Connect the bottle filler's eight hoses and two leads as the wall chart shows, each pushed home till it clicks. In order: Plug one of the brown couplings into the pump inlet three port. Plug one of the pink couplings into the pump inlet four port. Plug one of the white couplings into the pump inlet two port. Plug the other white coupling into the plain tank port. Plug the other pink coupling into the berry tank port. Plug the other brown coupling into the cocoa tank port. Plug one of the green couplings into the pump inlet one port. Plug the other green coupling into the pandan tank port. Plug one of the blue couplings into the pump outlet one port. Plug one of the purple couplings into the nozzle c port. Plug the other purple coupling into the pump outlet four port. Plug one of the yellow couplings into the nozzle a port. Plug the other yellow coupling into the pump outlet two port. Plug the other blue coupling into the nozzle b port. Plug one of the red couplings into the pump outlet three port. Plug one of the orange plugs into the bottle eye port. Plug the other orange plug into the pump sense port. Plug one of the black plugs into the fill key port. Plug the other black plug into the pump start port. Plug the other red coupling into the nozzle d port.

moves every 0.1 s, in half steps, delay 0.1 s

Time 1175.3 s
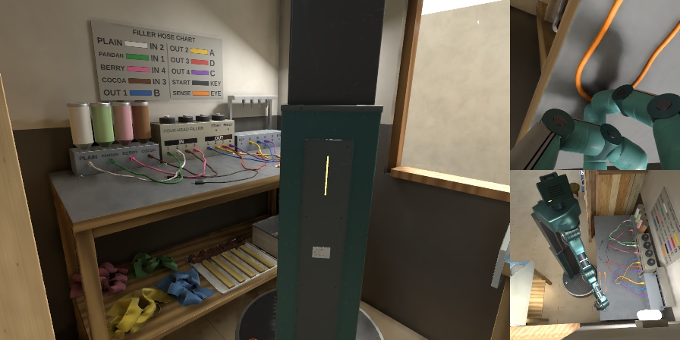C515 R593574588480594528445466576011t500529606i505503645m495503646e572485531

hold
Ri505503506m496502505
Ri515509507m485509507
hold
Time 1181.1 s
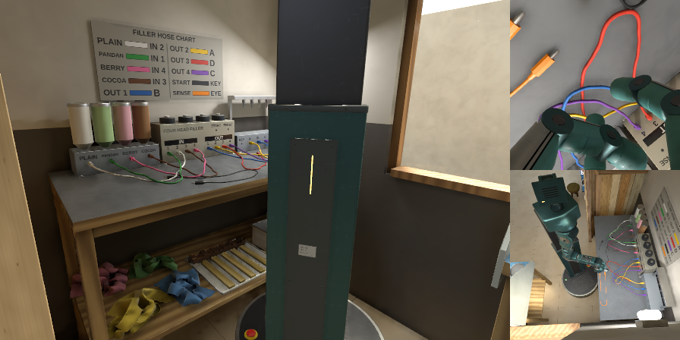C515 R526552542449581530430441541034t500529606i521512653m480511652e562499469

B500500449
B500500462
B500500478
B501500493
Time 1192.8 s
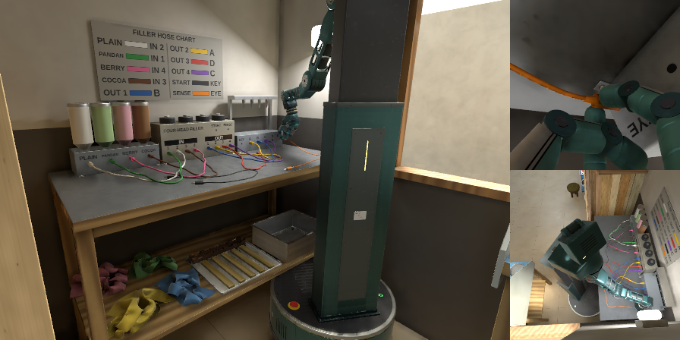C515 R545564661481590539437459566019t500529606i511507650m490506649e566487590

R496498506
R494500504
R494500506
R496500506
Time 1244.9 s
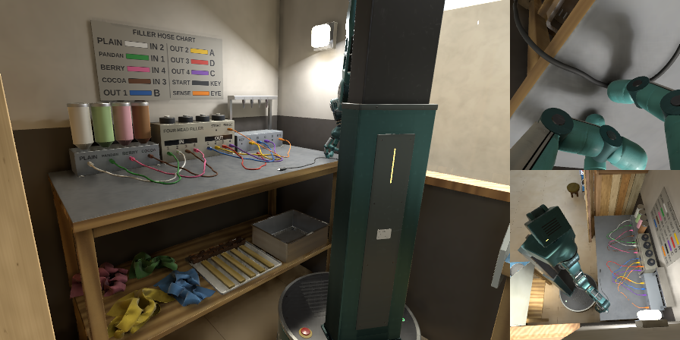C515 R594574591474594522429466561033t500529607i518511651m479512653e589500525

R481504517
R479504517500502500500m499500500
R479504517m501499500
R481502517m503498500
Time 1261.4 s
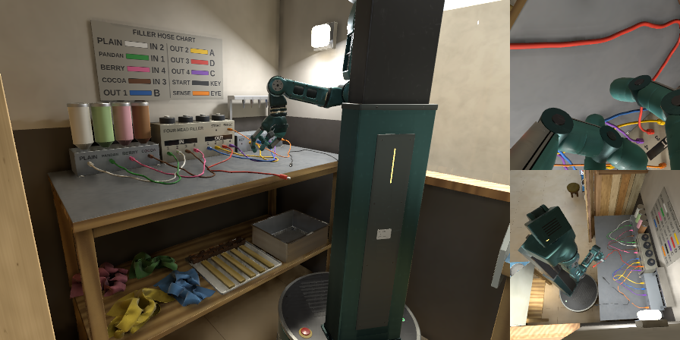C515 R509554522461584538440445559034t500529606i520512653m480512652e587501512

R567494539506578502500
R567496541504580500500
R566498543502580500500
R566498545502578500500
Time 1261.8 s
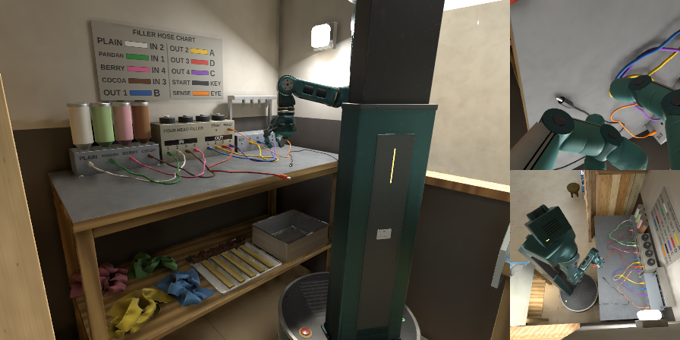C515 R525552531488581557484442580034t500529606i520512653m480512652e594501512

R566500547500578500500
R566502547500578500500
R566502548498578500500
R568504551496578502500
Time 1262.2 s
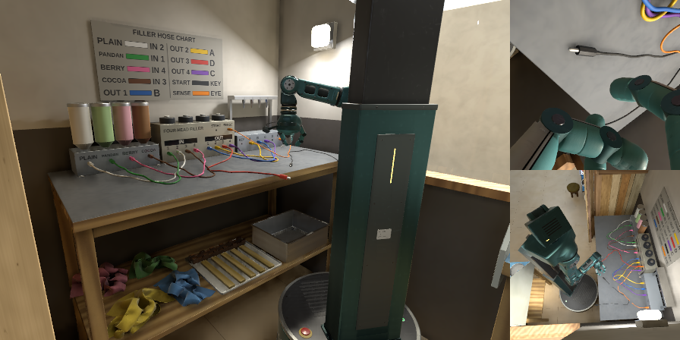C515 R540552541522581554531442575034t500529606i520512653m480512652e597500510

R570506551496578506500
R570508551496576508500
R572508553494576510500
R572510555493574514500
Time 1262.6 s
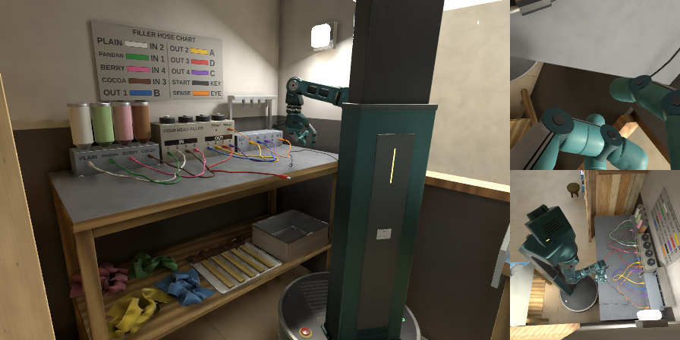C515 R556553551545585529571447547034t500529606i520512653m480512652e597500505

R574514555497574518500
R574516553499574520500
R576518553501574522500
R578520553505572524500
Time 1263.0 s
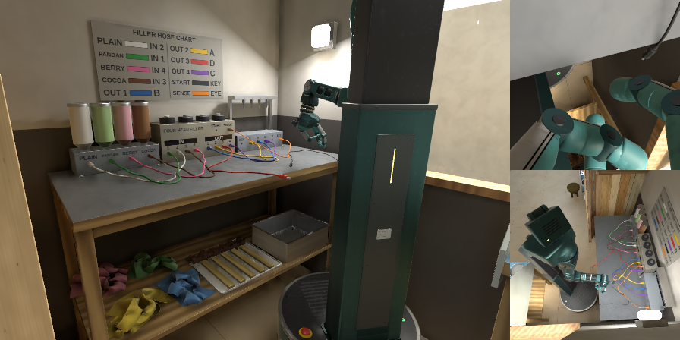C515 R572556562541591500591459501034t500529606i520512653m480512652e592500502

R580522549509572524500
R578522547515570523500
R574520545517566521500
R561516534515552517500
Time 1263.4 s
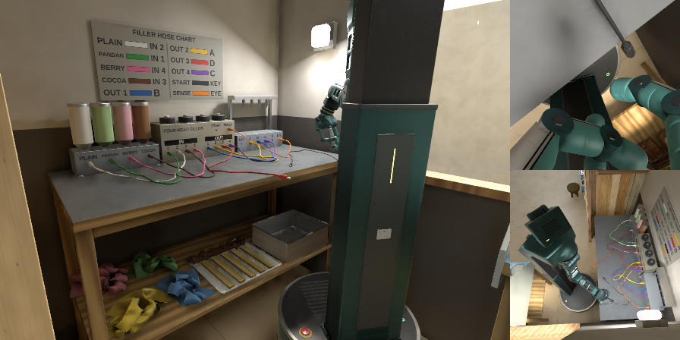C515 R588561572519597488583477449034t500529606i520512653m480512652e587501504

R543512524512536510500
R522506513506518504500
hold
R500500502502500498500
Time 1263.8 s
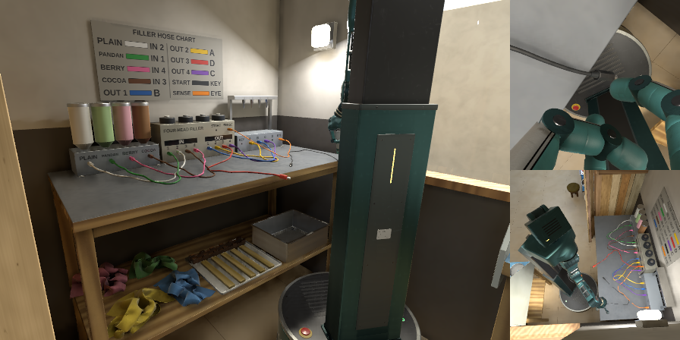C515 R598564577506599491566490426034t500529606i520512653m480512652e586501506

hold
hold
R504520496506496506500
R506540494514494513500
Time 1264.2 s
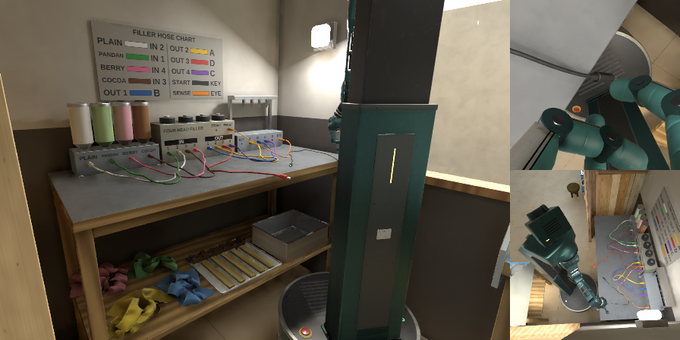C515 R598564578507599492566490425034t500529606i520512653m480512652e586501506

R508548494514494513500
R506546494512496508500
R504540496508498506500
R500532498
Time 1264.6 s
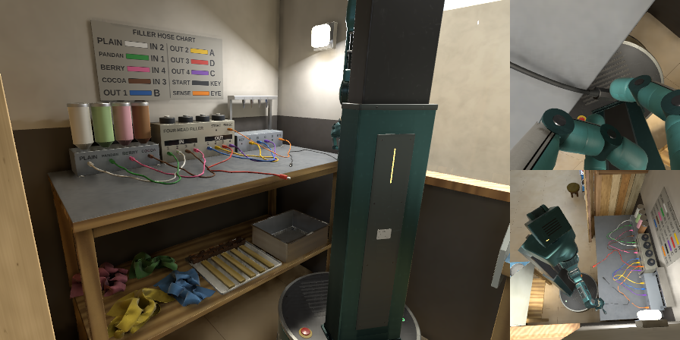C515 R599573577499600501569502428034t500529606i520512653m480512652e585501505

R500518500500498500500
hold
hold
hold
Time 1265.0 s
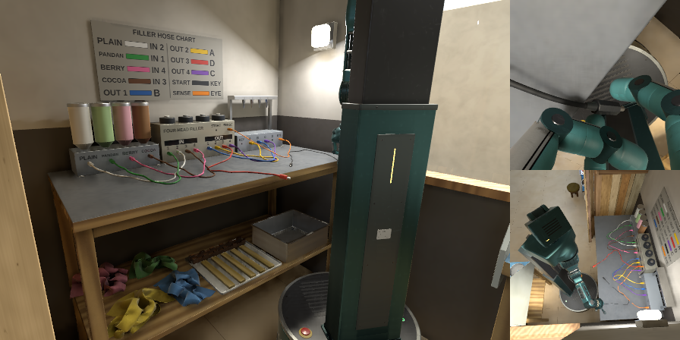C515 R599578576498600502570503429034t500529606i520512653m480512652e585501506

hold
hold
R500498502500502500500
R500496502500504500500
hold
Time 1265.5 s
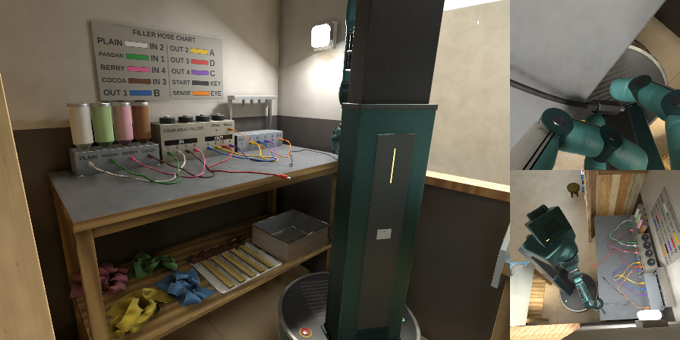C515 R599577577498600502569503428034t500529606i520512653m480512652e585501506

R500498500
hold
hold
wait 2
Ri484491497m516491497
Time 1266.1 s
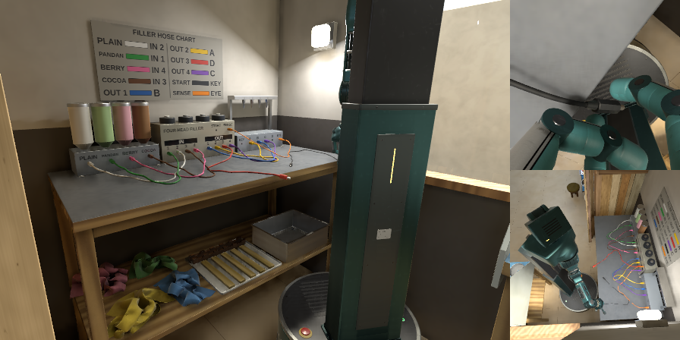C515 R599577577498600502569503427034t500529606i520512653m480512652e585501506

Ri478487488m522487489
Ri478487486m522487487
Ri478487484m522487484
Ri478487484m522487484
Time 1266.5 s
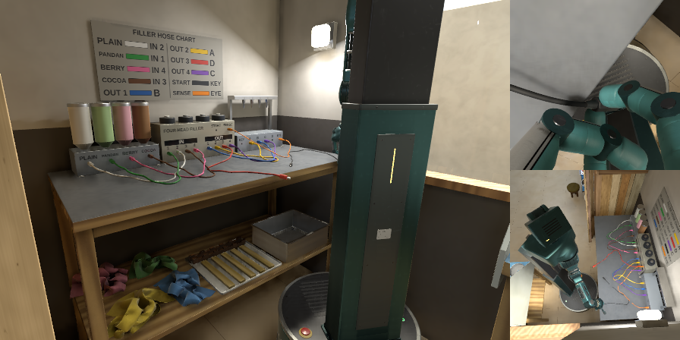C515 R599577577498600502569503427020t500529606i511507650m489506650e585501506

Ri478487483m522487483
hold
hold
Ri479488484m521488484
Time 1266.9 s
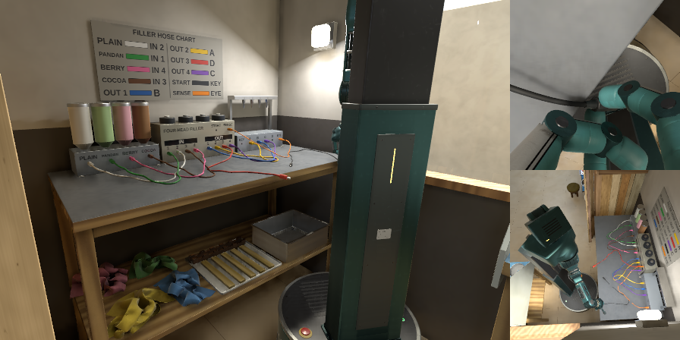C515 R599577577498600502569503427020t500529606i511506649m489506649e585501506

hold
hold
R500492502494500494500
R500482502488502488500
R498478502485500485500
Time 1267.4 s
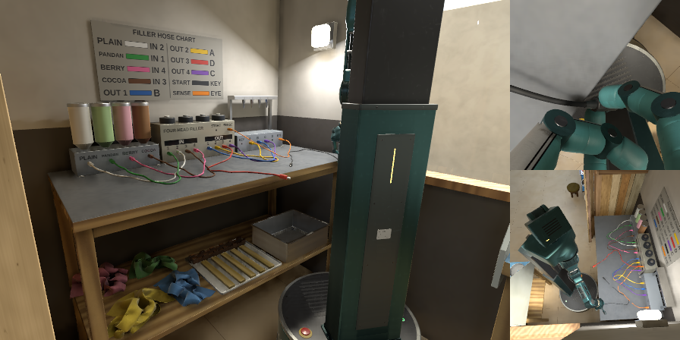C515 R599576577501600500569499427020t500529606i511506649m489506649e585501506

R496478502483500485500
R496478504483500485500
R496476504483500483500
R496472508481500483500
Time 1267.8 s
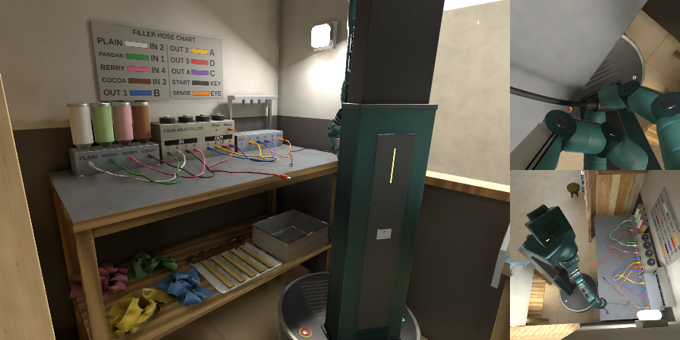C515 R599571577512598487567482428020t500529606i511506649m489506649e587501508

R492468512479500481500
R492466512481500481500
R492470510485500483500
R496482506490500492500
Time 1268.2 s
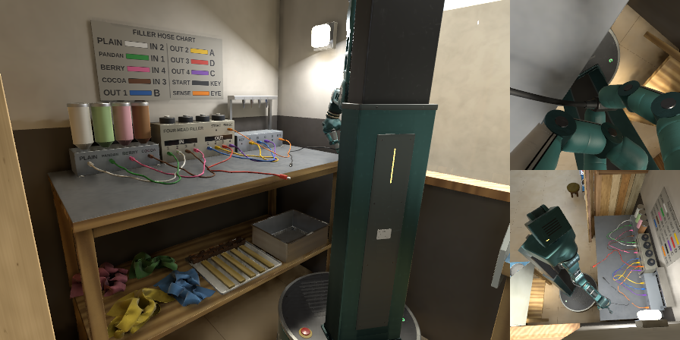C515 R598564579526593473564463432020t500529606i511506649m489506649e588501516

R498494502496500498500
hold
hold
hold
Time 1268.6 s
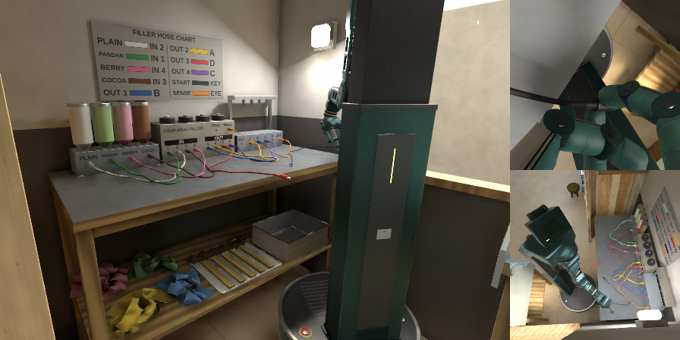C515 R598562579528591470563459433020t500529606i511506649m489506649e588501519

hold
R496486510496484498500
R489470520494468494500
R483460525492458490500
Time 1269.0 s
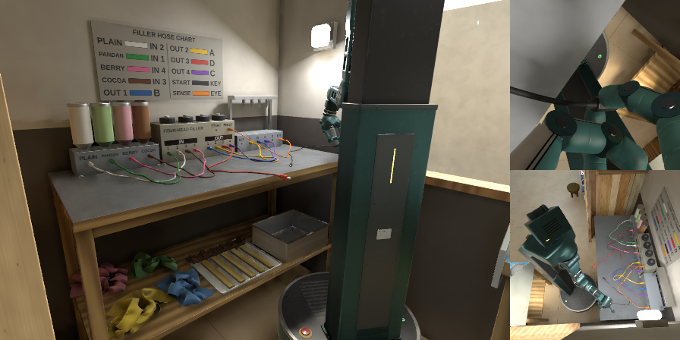C515 R597560581531591471567457439020t500529606i511506649m489506649e588500520

R481456525492452488500
R481456525492450488500
R483460525494450490500
R483464523496450490500
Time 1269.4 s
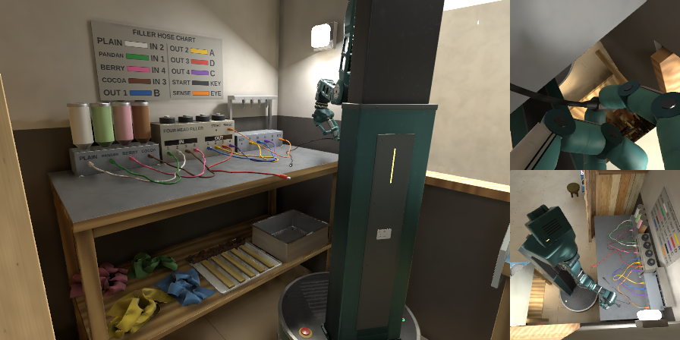C515 R594551586548586481580448469020t500529606i511506649m489506649e587500526

R483468521496448488500
R481472521498448488500
R481476521498450490500
R481480519500450490500
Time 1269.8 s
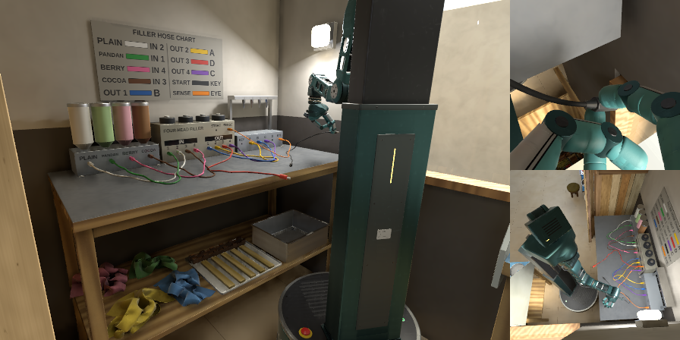C515 R590544592559581501581441502020t500529606i511506649m489506649e584499528

R483482517502450490500
R485484515502450490500
R483486517502448492500
R483486517504448492500
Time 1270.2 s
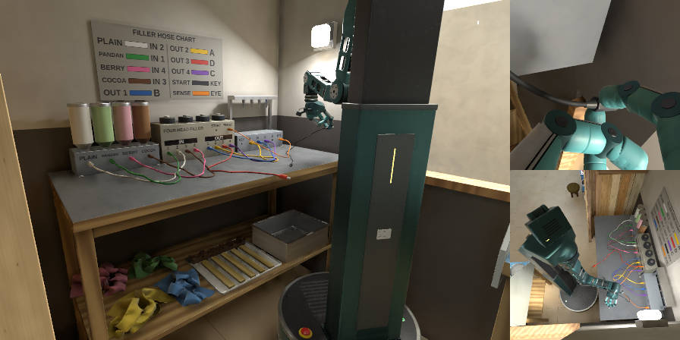C515 R586540596559576525570435530020t500529606i511506649m489506649e584500526

R485486515504448492500
R484486511504448494500
R484488509504448494500
R482490503504448496500
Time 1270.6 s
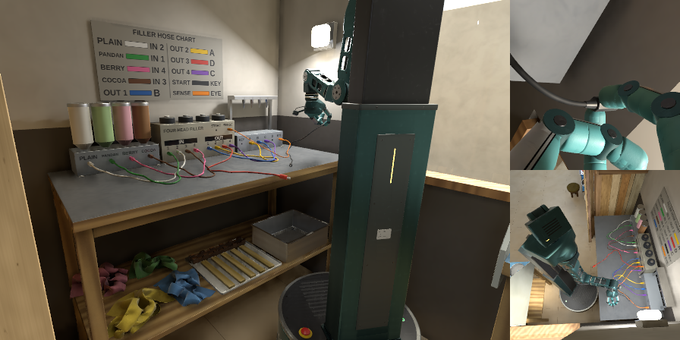C515 R582537600548572550550431552020t500529606i511506649m489506649e584500521

R482492499504448498500
R480492497504448498500
R480494493502448498500
R480494493502448500500
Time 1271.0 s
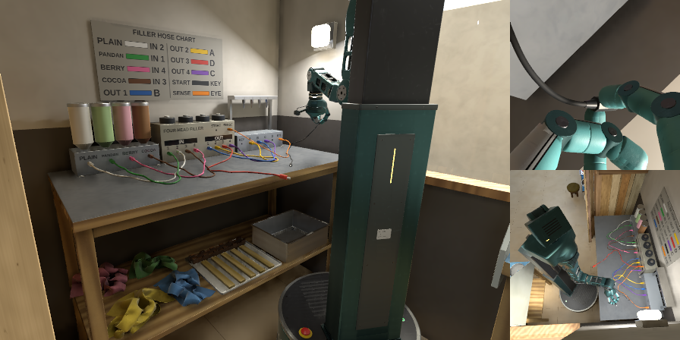C515 R578535601526570567525428565020t500529606i511506649m489506649e587501514

R478494493502448500500
R478496493502448500500
R478496493502448500500
R478496493502448500500
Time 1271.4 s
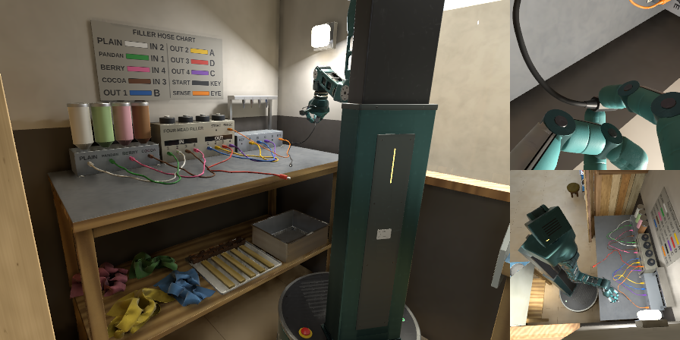C515 R572534599498569572499428569020t500529606i511506649m489506649e589501509

R480494495502448500500
R482496497500456500500
R486498499500466500500
R492498500500482500500
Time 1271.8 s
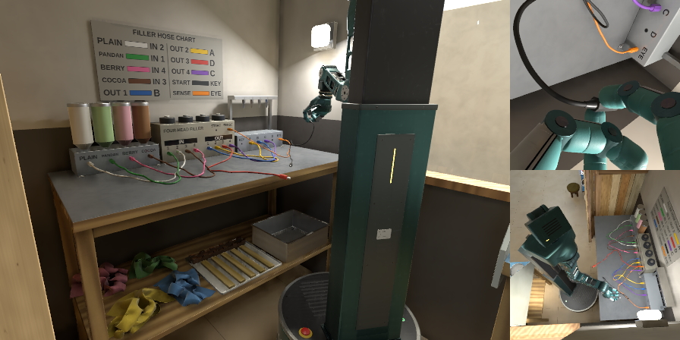C515 R567533598473568568475427564020t500529606i511506649m489506649e588501508

R498498500500494500500
R500500500
hold
hold
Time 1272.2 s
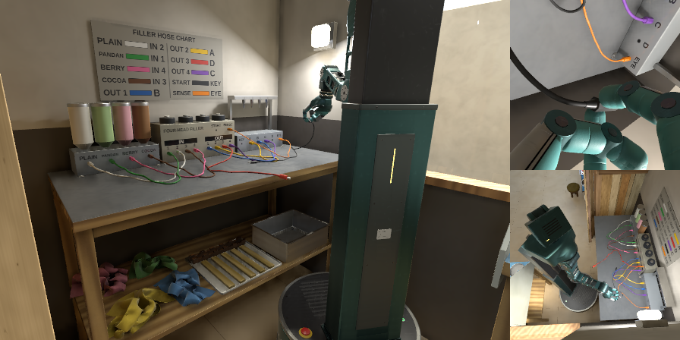C515 R567533598470568566472427562020t500529606i511506649m489506649e588501508

hold
hold
B508500500
B522500500
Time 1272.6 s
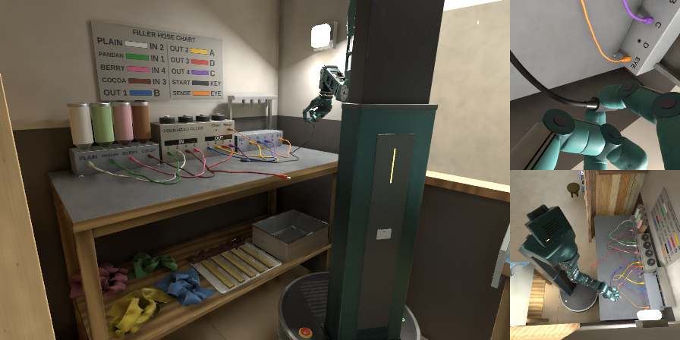C515 R567533598470568567472427562020t500529606i511506649m489506649e588501508

B538500500
B548500500
B553500500
B551500500
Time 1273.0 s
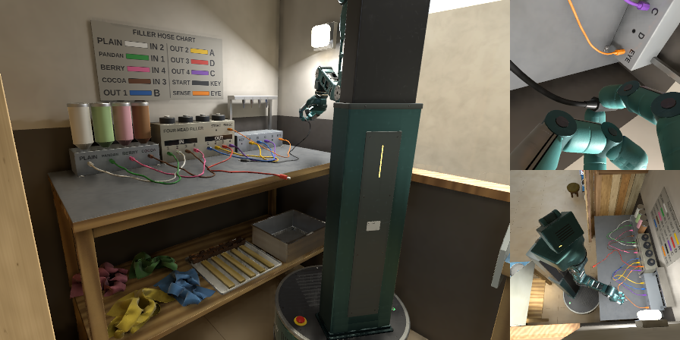C515 R564533615470568567472427562020t500529606i511506649m489506649e586501522

R500498496 B544500500
B530500500
B513500500
hold
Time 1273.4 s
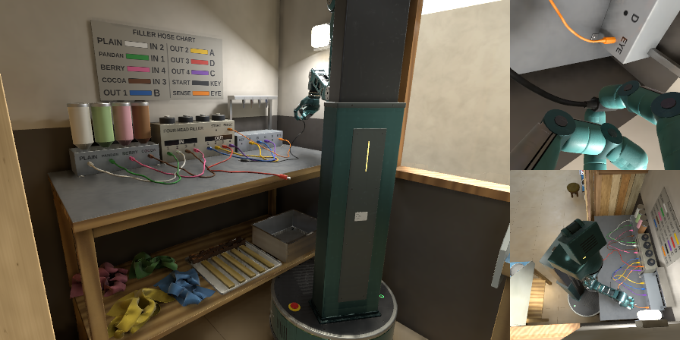C515 R561533632470569566472427563020t500529606i511506649m489506649e583501541

hold
hold
hold
hold
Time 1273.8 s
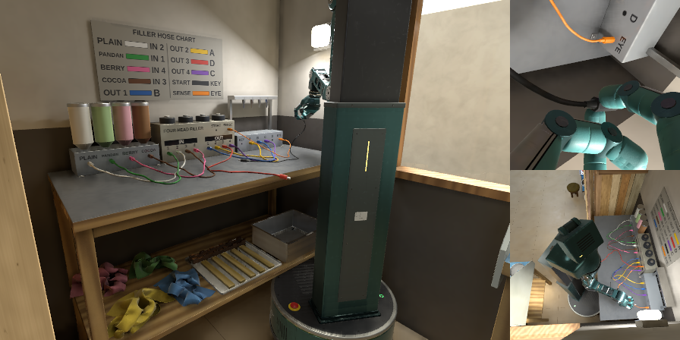C515 R561533630470568567472427562020t500529606i511506649m489506649e583501541

hold
hold
hold
hold
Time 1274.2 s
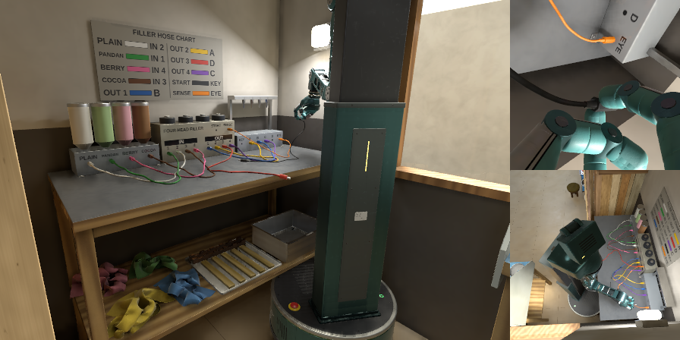C515 R561533631470568566472427562020t500529606i511506649m489506649e583501541

hold
R482508489498492498500
R461518477494482498500
R447524466492476496500
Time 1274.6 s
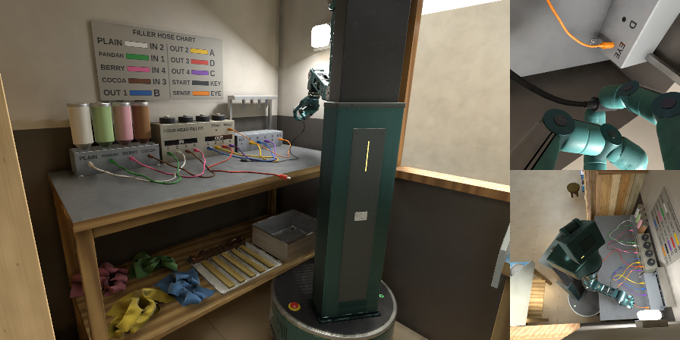C515 R558534629468569564469428562020t500529606i511506649m489506649e583501541

R441524462492474494500
R437526460492472494500
R437528462490472494500
R435528464490474494500
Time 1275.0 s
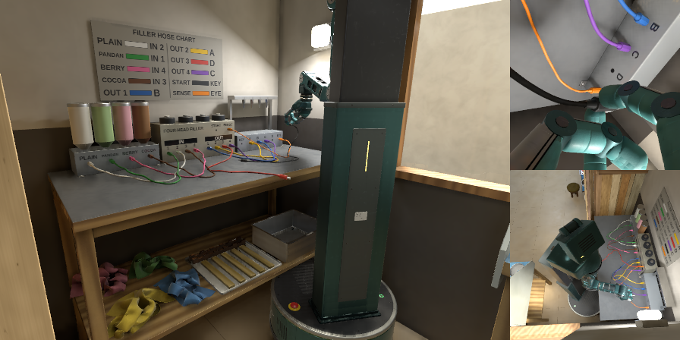C515 R545540621459574553454433558020t500529606i511506649m489506649e584501541

R433526467492476494500
R433526473492482494500
R431526477492488494500
R429526483492492494500
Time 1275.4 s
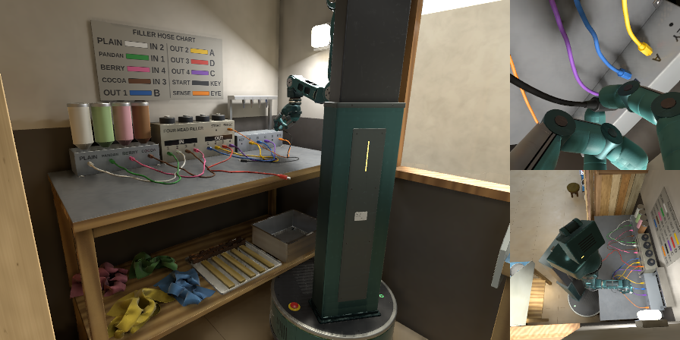C515 R530546614456580542442440554020t500529606i511506649m489506649e582501545

R428524487494496494500
R428524491494502494500
R428524495492506494500
R428524497492508494500
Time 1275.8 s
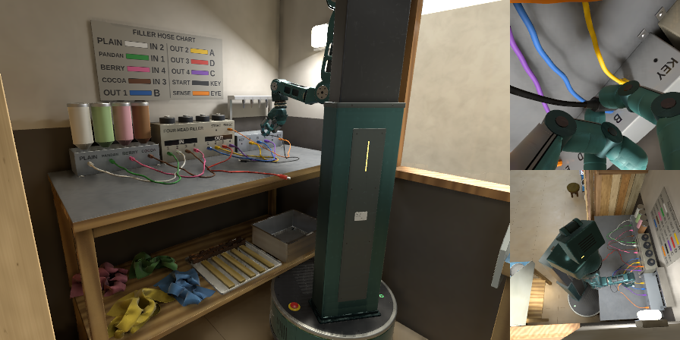C515 R515552611460584538438445557020t500529606i511506649m489506649e575500552

R428524499494508496500
R434524506494510496500
R440526512492512494500
R453526518492512496500
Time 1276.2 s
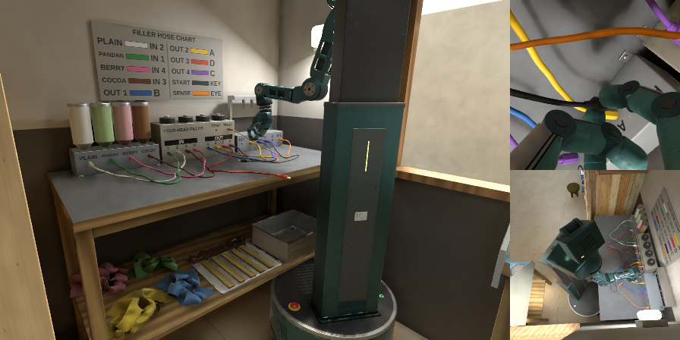C515 R500557612467587536440451564020t500529606i511506649m489506649e562497560

R469522519494510496500
R485512513
hold
hold
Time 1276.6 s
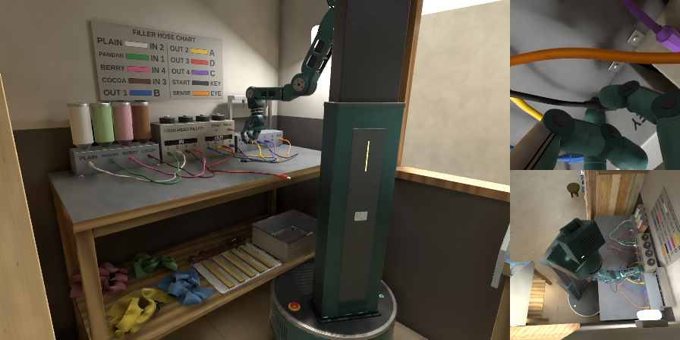C515 R494561615471589535443455569020t500529606i511506649m489506649e553492567

hold
hold
hold
R496508506504500504500
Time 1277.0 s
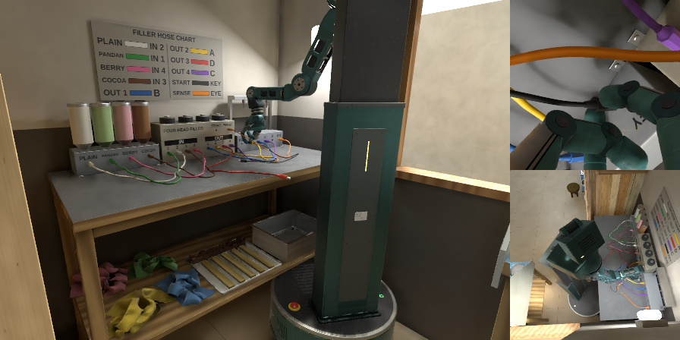C515 R494561615471589535443455568020t500529606i511506649m489506649e553492567

R492516510510500508500
R492518512514500511500
R492514512512500510500
R492508510508500506500
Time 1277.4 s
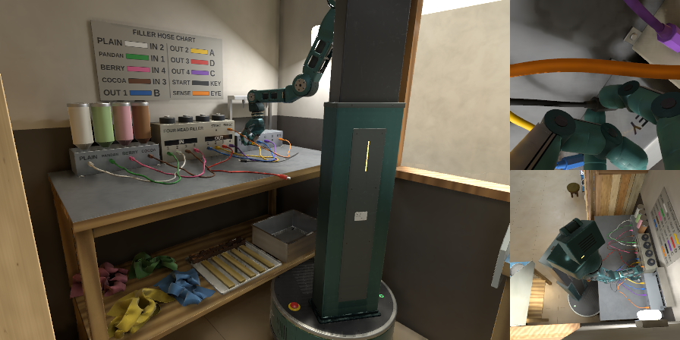C515 R492564617466585541446447565020t500529606i511506649m489506649e554493566

R494504508
R494500506
R496498506
R496498506
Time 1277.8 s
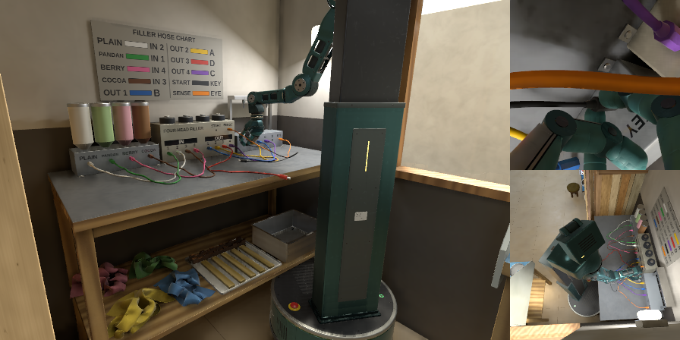C515 R491565619465583543447444564020t500529606i511506649m489506649e554493566

R496500506498500502500
R498500506494500508500
R498500506490500512500
R496500506498500504500
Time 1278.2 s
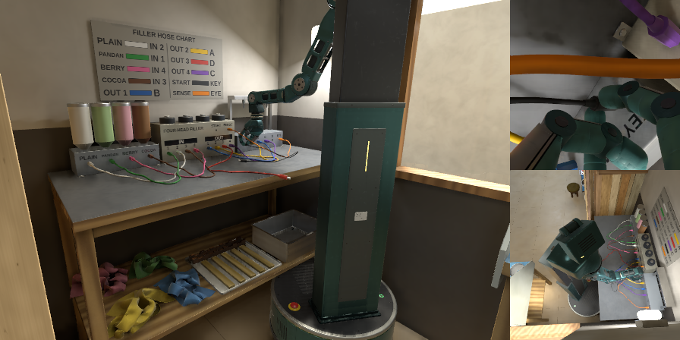C515 R490565620462583541449444565019t500529606i511506649m490506649e553492568

R494500504508500492500
R494500504508500490500
R496500504504500496500
hold
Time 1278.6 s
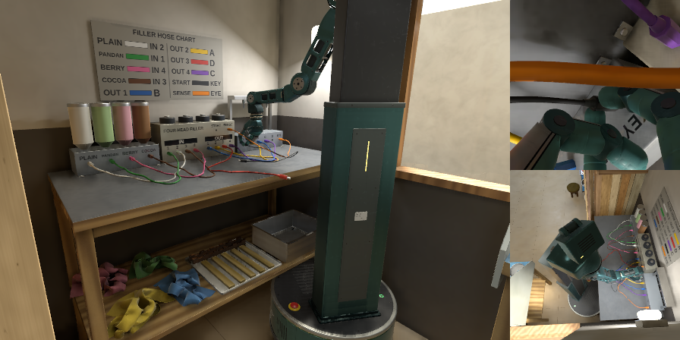C515 R490565620465583543447445564019t500529606i511506649m490506649e552492568

hold
R494500508494500510500
R492500512489500514500
R490498512504500494500
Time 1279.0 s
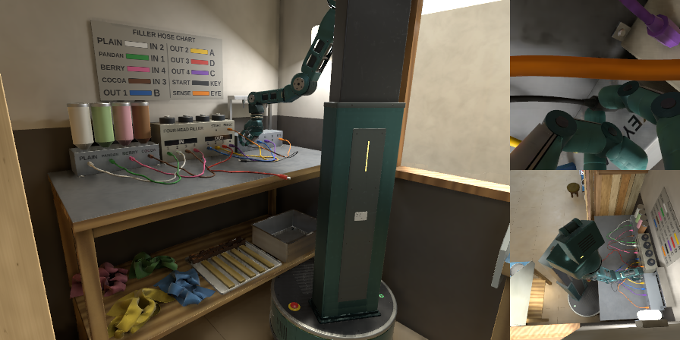C515 R490566621461583540449444566019t500529606i511506649m490506649e552492568

R486496511521500475500
R488498510513500486500
R492496510498500508500
R496496506494500512500
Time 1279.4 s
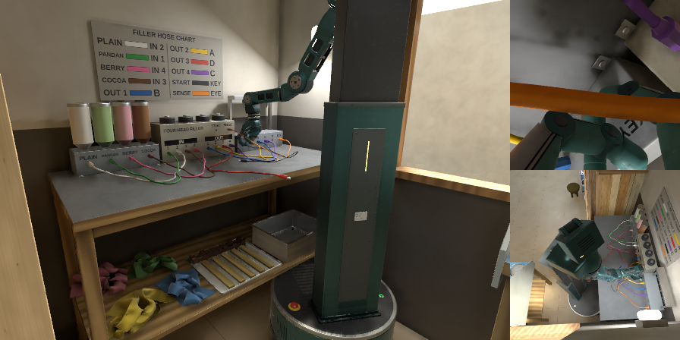C515 R489565621468583545445445563019t500529606i511506649m490506649e549490569

R500498502
hold
R498500500
hold
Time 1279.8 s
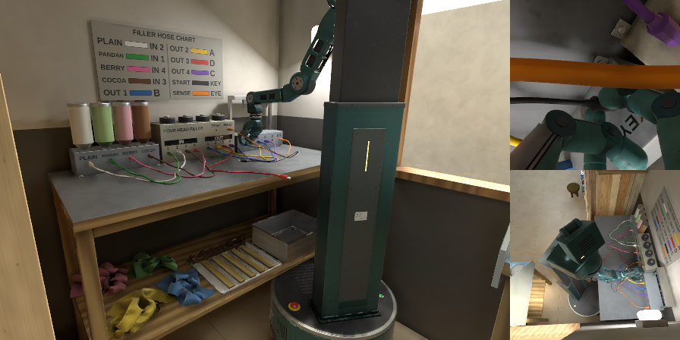C515 R489565621465583543447444564019t500529606i511506649m490506649e551491569

hold
Ri496498496m504498496
Ri511506498m489506498
hold
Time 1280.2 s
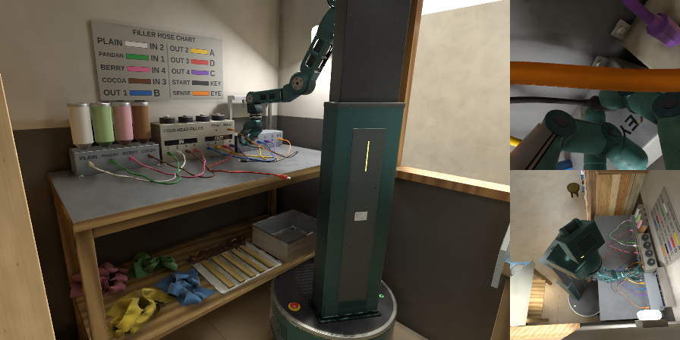C515 R489565621465583543447444564020t500529606i512507648m489506648e551491569

Ri511506497m489506497
Ri508504502m492505502
Ri502501505m497501505
Ri498499505m502499505
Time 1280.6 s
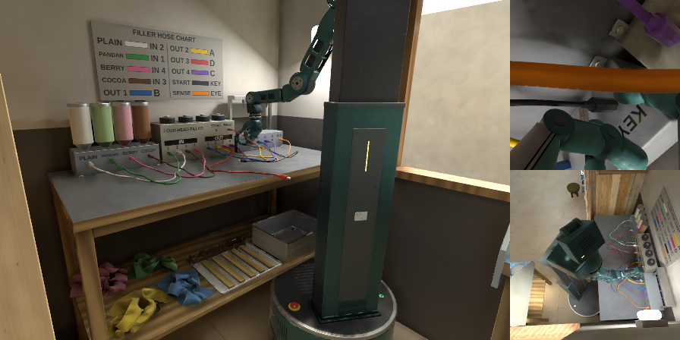C515 R489565621464583543447444564039t500529606i523514647m477513647e551491569

Ri497498504m503498504
hold
hold
Ri499499500
hold
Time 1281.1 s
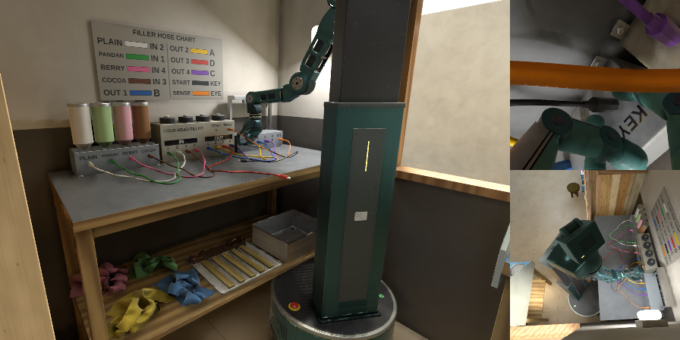C515 R489565621465583543447444564035t500529606i521512653m479512652e551491569

hold
hold
R506500492492500494500
R513500484484502489500
